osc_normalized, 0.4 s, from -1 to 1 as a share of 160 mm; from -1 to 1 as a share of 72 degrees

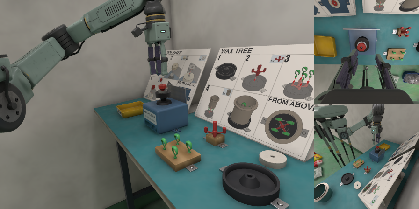R 705 -9 221, -1 0 -100, -18 -98 0, 48. Camera 267 -550 305, 58 76 -29, 77 -62 -10

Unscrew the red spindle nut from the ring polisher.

[0.096, 0.090, -0.063, -0.004, -0.004, -0.011, 0.20]
